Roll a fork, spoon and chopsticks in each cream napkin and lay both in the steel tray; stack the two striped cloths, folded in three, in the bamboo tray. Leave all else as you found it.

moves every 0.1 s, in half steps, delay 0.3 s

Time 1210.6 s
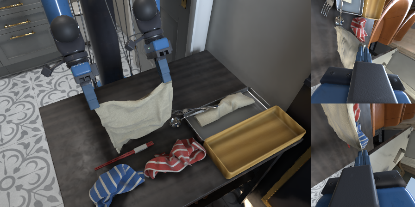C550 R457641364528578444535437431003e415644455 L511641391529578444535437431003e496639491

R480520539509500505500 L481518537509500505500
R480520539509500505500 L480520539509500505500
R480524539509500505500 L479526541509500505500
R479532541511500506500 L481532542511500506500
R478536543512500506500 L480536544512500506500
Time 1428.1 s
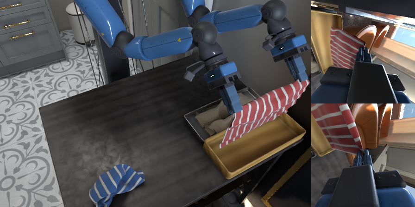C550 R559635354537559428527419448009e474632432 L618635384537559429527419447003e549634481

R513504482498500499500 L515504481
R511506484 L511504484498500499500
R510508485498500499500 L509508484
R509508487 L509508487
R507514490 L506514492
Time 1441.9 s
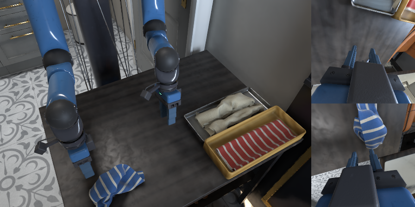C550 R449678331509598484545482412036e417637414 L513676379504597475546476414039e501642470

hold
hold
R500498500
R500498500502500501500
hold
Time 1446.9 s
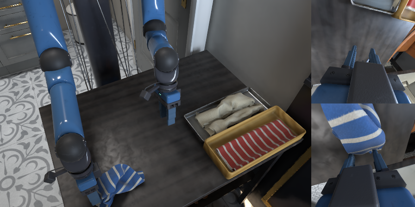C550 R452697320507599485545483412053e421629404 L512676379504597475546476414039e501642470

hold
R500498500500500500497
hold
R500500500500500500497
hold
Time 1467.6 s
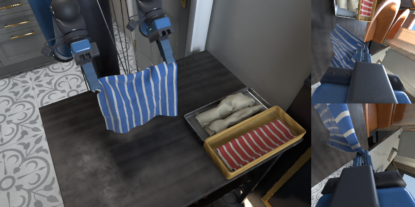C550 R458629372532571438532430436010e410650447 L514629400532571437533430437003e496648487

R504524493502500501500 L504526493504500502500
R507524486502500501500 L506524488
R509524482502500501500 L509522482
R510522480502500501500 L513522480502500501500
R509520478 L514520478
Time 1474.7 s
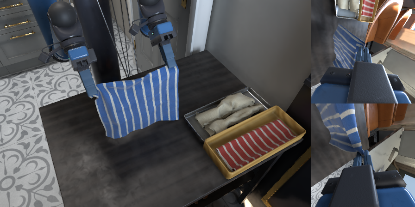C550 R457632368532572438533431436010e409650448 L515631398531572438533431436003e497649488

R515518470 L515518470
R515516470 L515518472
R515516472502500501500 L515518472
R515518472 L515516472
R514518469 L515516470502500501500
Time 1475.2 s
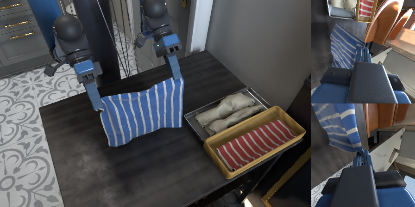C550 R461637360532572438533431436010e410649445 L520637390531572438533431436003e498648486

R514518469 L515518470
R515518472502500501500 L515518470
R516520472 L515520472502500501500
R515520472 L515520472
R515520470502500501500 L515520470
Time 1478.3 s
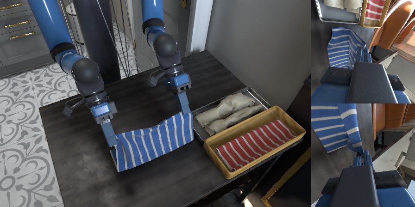C550 R468664347529576442535435432010e412649443 L527664377530576443535436432003e500648484

R486528527504500502500 L486528527
R486528527 L486528527502500501500
R486530527504500502500 L485530528504500502500
R486530527 L486530527
R486530527502500501500 L487530525501500503500
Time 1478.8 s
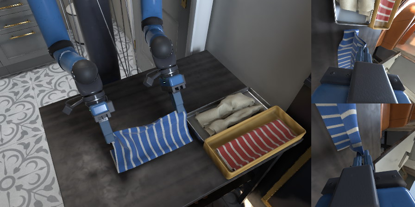C550 R465671354528578444535437431010e407650450 L523671384529578444536437431003e499649492

R486530527504500502500 L486530527504500502500
R487528525 L487528525504500502500
R487530525504500502500 L487530525
R487530525 L487530525502500501500
R487530525502500501500 L487530525504500502500
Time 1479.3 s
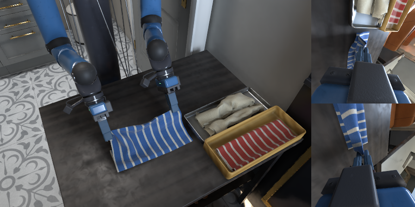C550 R461679362527580446536439429010e402651457 L520679392528580447537440429003e497651500

R488528523504500502500 L487528525
R488528523 L487528525502500501500
R491526522 L489524521502500501500
R491522518502500501500 L491522518502500501500
R494514512 L494514512502500501500
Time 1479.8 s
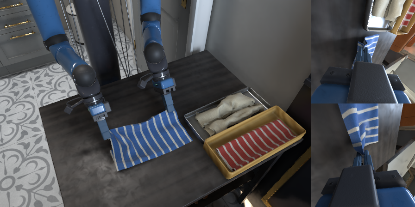C550 R458688368526581448537442428010e398651464 L516688399527581448537442428003e497651507

R496508507 L496508507
hold
hold
L500500500
hold
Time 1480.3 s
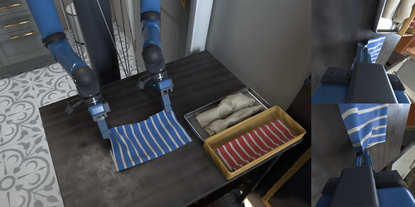C550 R456692372526582449537443427010e395651467 L514692402526582449538443427003e497651511

R499500502 L499502502
R497508505502500501500 L500508504502500501500
R495514509504500502500 L498516508504500502500
R495516509504502502500 L497518510504500502500
R495516509504502502503 L495516509502500501510
R496510507 L497510505502500501509
R497504505502500501514 L498506504502500501521
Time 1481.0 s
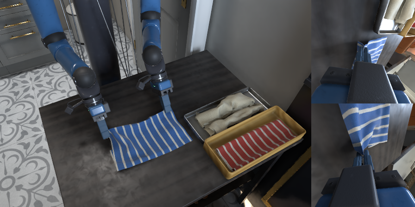C550 R455694373525583450538444426010e395650468 L514694403526583450538444426003e497651512

hold
L499500502
R500500500
hold
hold
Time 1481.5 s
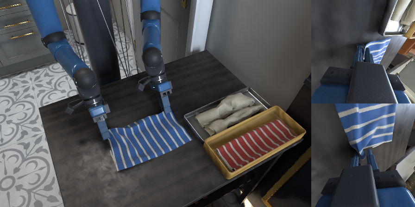C550 R455696375524584451538446425024e395650468 L513696404525584452538445425012e497651513

R499500502500500500511 L499500502500500500511
R499498502 L499498502
R498492504502500501500 L498492504502500501500
R496484507505500503500 L496484507505502503500
R495478509507500504500 L495478509507502504500
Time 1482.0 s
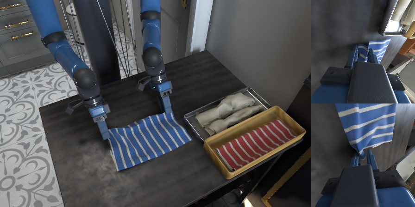C550 R454696375524584451538446425024e395650469 L513696405525584452538446425035e497651513

R496474507509500505500 L496474507509500505500
R498472504511500505500 L499472502511500505500
R504472493515500506500 L504472493514500507500
R509476482517500506500 L510474485516500508500
R515478476518500509500 L515478476518498509500
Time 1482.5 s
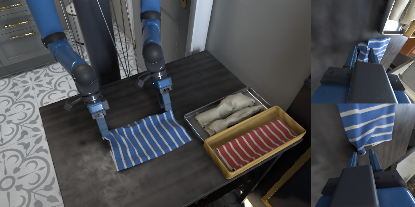C550 R454692376522587456539451422035e395651467 L513692406522587456539450423035e497651512

R515478474518500509500 L516478472518500509500
R515478474516500508500 L515478474516500508500
R513480480514500507500 L511480479514500507500
R507486486509500505500 L507486486512500504500
R504492493505500503500 L504494493
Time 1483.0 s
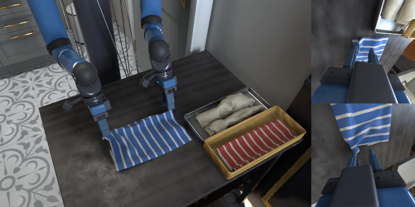C550 R456685372516594469542466416035e404651454 L515685402515594469543466416035e498650497

R501498498 L501496498502500501500
hold
hold
hold
R515506476507498504500 L514508478507500504500
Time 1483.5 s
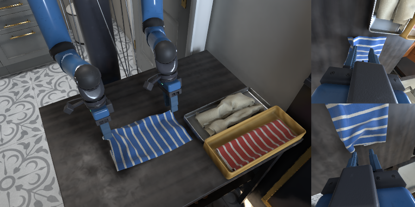C550 R458682368512597477543474414035e410649446 L517682398512597477544474414035e500648487

R528512454514498507500 L526514453514500507500
R533516445518500509500 L532516442518500509500
R533518445518500509500 L531516444518500509500
R531514448518500509500 L531514448516500508500
R527514456516500508500 L525514455514500507500
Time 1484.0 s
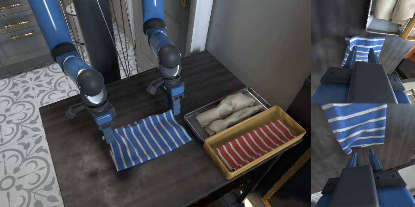C550 R461683364509598482545480413035e414647438 L520683394509598482544480413035e502646480

R522518462512500506500 L522520462512500506500
R518524469511500505500 L518524469511500505500
R515528476509500505500 L515526474509500505500
R509528482507500504500 L511528479507500504500
R505526489505500503500 L507526486505500503500
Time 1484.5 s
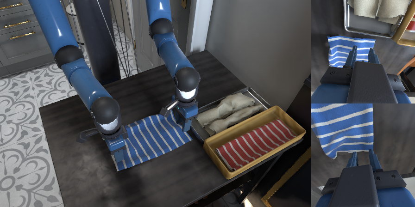C550 R469689350501600498545498411035e426637419 L528689380501600498545498411035e509635459

R504522493 L503522495
R501520498 L501520498
R500516500 L500518500
R500512500 L500510500
R500506500 L500506500
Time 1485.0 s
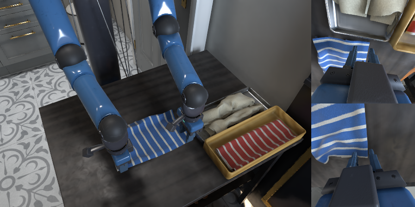C550 R472696346498600505545505411035e431630411 L530696375498600504545505411035e512627449

hold
hold
hold
R499502502 L499502502
R497504505 L499506502
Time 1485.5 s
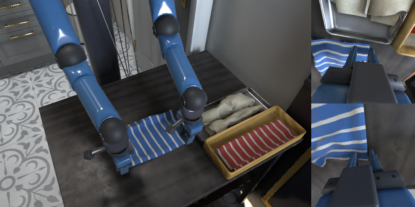C550 R472699345498600504545505411035e431630410 L530699375498600504545505411035e512627449

R496504507 L500510500
R498502504 L500510500
R500502500 L499510502
R500504500 L499512502
R501504498
R501506498
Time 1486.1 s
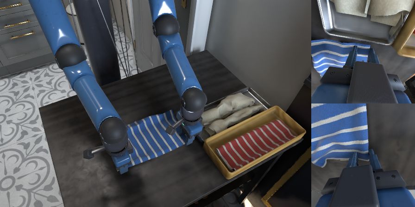C550 R471700346498600504545505411035e431631411 L530700375498600504545504411034e512626448

R501504498502500501497 L499510502502500501497
R501504498
R501506498 L499512502
R500506500500500500497
R500508500 L500512504501500503497
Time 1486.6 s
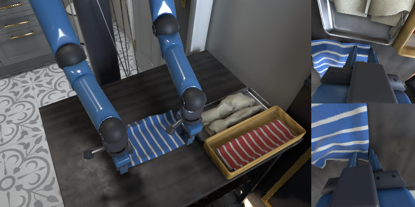C550 R471701346498600504545505411035e431631411 L530700375499600504545504411034e512626448

R500508500500500500497
L498512504502500501497
hold
R501508498500500500497 L498512504502500501497
hold
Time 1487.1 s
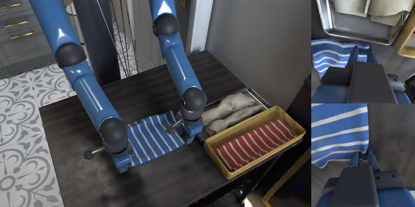C550 R471701346497600505545506411026e431630410 L530700375498600503545504411029e512626448

R500508500498500499497 L501512503502500501497
hold
hold
hold
R500508500502500501497 L501514503502500501497
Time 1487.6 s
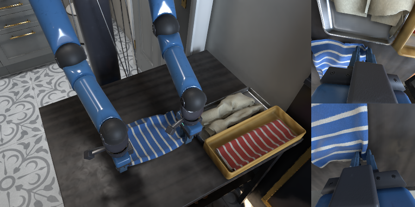C550 R471701346497600504545505411021e431630411 L530700375498600504545504411021e512626448

hold
R501510498500500500497 L501512503502500501497
hold
R500508500501500498497 L501512503500500500497
hold
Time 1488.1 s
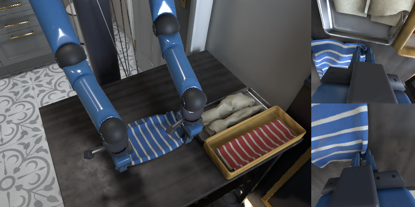C550 R471701347497600505545505411019e431630411 L530700375498600504545504411019e512626448

L499514502
R501502498 L501502498
hold
hold
hold
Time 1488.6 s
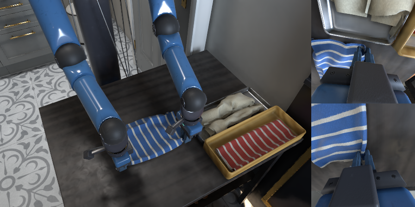C550 R471701347498600505545505411014e431630411 L530700375498600504546504411014e512626448

hold
hold
R500504500 L500506500
R500504500500500500497 L500508500500500500497
R500506500
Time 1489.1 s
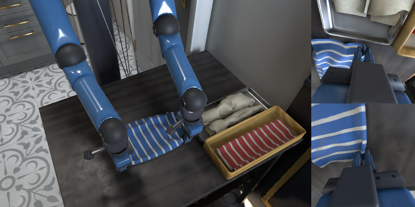C550 R471700346498600505545505411014e431631411 L530700374498600504546504411013e512626448

hold
hold
R500506500500500500497 L500508500500500500497
hold
L499510502500500500497
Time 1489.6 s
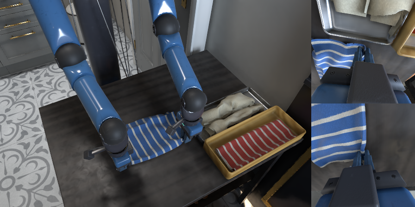C550 R471701346498600505545505411012e431630411 L530700374498600504546504411011e512626448

hold
hold
L501508503
hold
L499510502502500501507
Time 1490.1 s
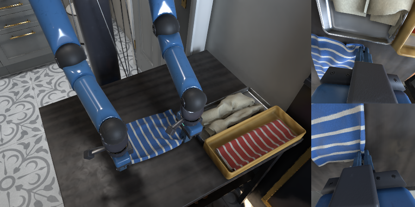C550 R471700346498600504545505411010e431631411 L530700374498600503545504411005e512626448

hold
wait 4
R500494496498500499500 L501498503498500499500
R501482494496500498500 L500486504496500498500
R502472496493500496500 L497476505493500496500
R500464500489500495500 L495466509491500495500
